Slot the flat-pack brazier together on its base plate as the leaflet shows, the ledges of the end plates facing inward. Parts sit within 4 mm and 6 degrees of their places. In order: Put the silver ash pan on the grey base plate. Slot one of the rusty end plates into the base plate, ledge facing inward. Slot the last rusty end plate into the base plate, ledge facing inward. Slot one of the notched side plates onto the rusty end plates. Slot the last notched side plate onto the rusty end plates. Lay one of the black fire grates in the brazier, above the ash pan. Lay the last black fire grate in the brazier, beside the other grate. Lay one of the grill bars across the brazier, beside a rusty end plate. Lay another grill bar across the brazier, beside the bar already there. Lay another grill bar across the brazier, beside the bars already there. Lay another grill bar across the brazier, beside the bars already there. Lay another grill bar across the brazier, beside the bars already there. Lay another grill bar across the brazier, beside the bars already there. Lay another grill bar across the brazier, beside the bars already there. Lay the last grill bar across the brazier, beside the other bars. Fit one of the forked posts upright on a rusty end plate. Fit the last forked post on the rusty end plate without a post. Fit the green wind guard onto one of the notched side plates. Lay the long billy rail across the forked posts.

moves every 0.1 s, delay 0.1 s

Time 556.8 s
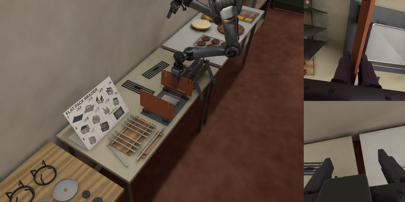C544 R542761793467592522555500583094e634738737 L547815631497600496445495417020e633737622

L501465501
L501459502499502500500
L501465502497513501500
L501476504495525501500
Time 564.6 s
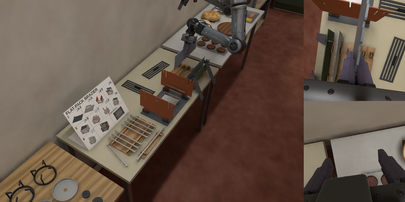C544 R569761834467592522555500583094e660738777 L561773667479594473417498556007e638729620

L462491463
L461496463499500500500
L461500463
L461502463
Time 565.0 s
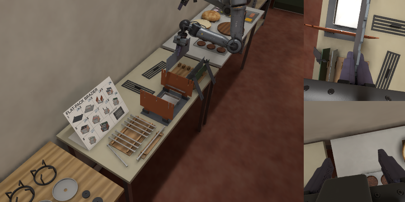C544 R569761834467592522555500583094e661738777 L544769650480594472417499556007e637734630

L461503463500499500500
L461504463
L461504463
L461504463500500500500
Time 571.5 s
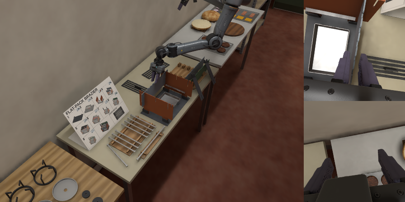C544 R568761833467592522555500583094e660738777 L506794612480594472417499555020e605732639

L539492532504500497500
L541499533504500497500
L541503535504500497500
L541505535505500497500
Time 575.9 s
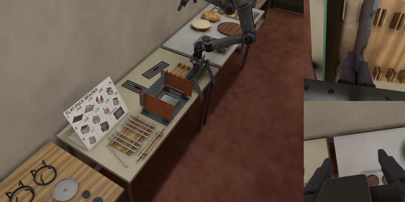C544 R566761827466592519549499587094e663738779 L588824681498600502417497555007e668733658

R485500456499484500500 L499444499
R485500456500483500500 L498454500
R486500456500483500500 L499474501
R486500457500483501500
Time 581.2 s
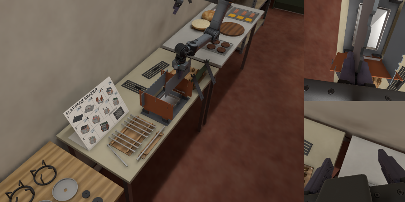C544 R550761814461592503506500600094e658738807 L546778596499600500417500555007e604734663

L501506487e498495488
L500499496
hold
hold
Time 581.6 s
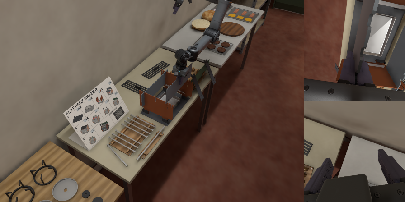C544 R550761814461592503506500600094e658738807 L547781588500600500417500556007e603731657

L499497499
hold
L499499499
L499503498
L500506498499500500500
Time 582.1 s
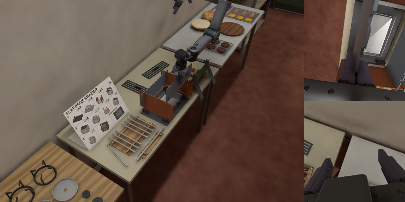C544 R550761814461592503506500600094e658738807 L546782588500600500417500556007e603731657

L500507499
L500509499
L499510499
L499514499
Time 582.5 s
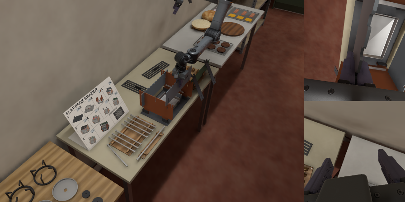C544 R550761814461592503506500600094e658738807 L547787588500600500417500555007e604732656

L500521499
L500522499
L500517499
L499511499
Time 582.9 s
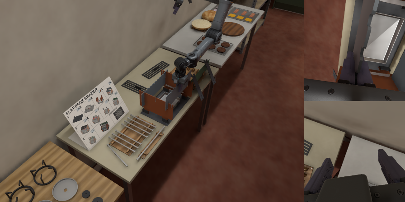C544 R550761814461592503506500600094e658738807 L547797588500600500417500556007e606731654

L500509499
L500510499
L499513499
L499516500
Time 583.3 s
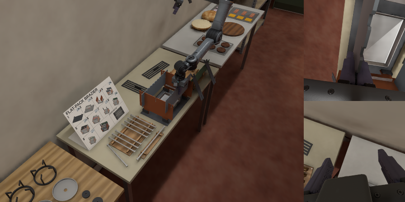C544 R550761814461592503506500600094e658738807 L547804588500600500417500555007e606731652

L500517500
L500516499
L499515499
L499510499
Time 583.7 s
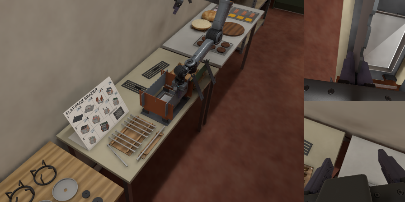C544 R550761814461592503506500600094e658738807 L547813588500600500417500555007e606729649

hold
hold
hold
L500501499500500500513
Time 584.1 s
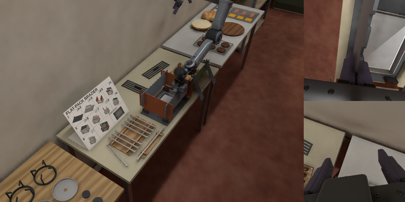C544 R550761814461592503506500600094e658738807 L547815588500600500417500555007e605728648

hold
hold
hold
hold
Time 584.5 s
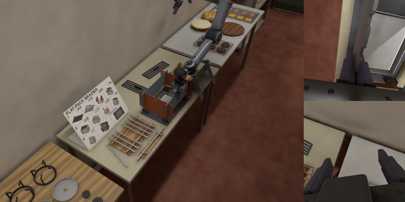C544 R550762814461592503506500600094e658738807 L546815587500600500417500555016e605728647

hold
L500500501
hold
hold
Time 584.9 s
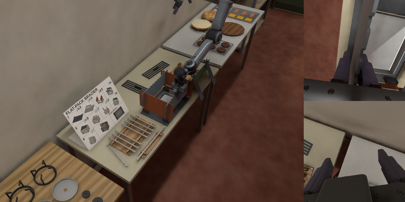C544 R550762814461592503506500600094e658738807 L547815588500600500417500555020e605728647

hold
hold
R502500485500495500500 L499489500500500500540
R503500469500490500500 L499475500500500500540
R504500457500486499500 L499463500500500500540
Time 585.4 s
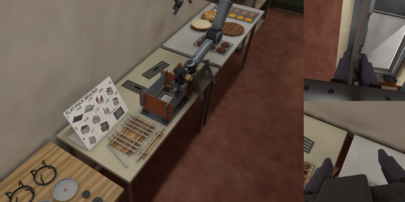C544 R551762809461592501501500600094e658738808 L546812588500600500417500556020e605729648

R505499450500483500500 L500455500500500500540
R505499450500483500500 L500451499500500500540
R505500456499485500500 L501451500500500500540
R502500474499491500500 L500454500
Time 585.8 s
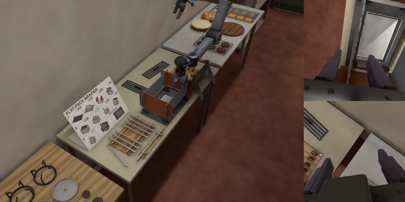C544 R553761789462592492477499597094e658738813 L547791588500600499417500555059e606731653

L500461500
L499477500
hold
R501500500 L500500500
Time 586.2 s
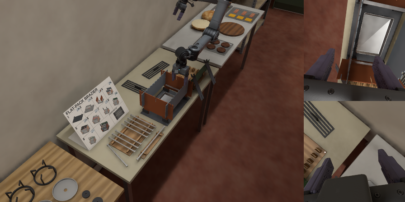C544 R553761784463592489472500596094e657738812 L547778588500600499417500555077e601731657

hold
hold
hold
B503503496
B512510484
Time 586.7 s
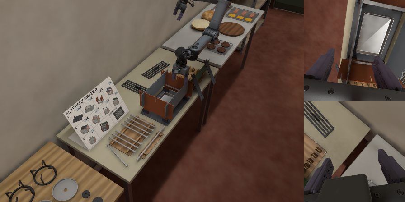C544 R553761784463592489472500596094e657738812 L546778588500600499417500556077e601731657

B524520468
B534528454
B540532446
B542533444
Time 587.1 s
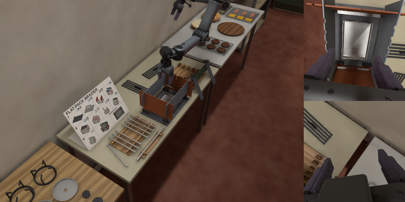C544 R546761785462592493483500599094e653738803 L517778590500600499424500564077e583731654

B538530449
R500500500 B530524459
B519515474
hold
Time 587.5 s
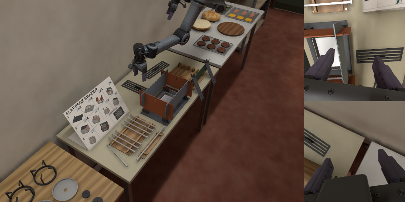C544 R535761788461592499498500600094e644738789 L478778599500600499434500575077e551731652

hold
hold
hold
hold
